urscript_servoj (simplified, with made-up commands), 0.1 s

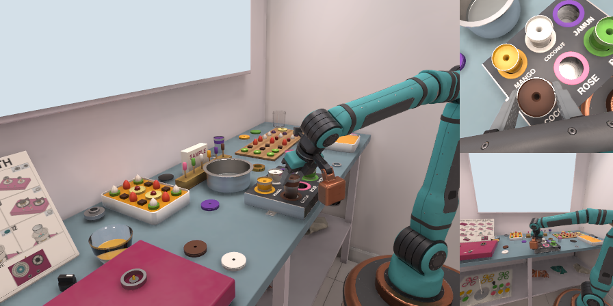R joints -68 -11 114 -32 76 -89, 352 410 102, 50 -14 -86, -26 -96 0, 50. Base. Camera -202 1181 524, 69 -64 -33, -68 -73 -2
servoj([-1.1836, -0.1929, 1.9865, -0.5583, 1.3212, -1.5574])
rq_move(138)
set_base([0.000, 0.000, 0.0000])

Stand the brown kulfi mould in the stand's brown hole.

servoj([-1.1844, -0.1873, 2.0280, -0.5639, 1.2811, -1.5319])
rq_move(162)
set_base([0.000, 0.000, -0.0001])
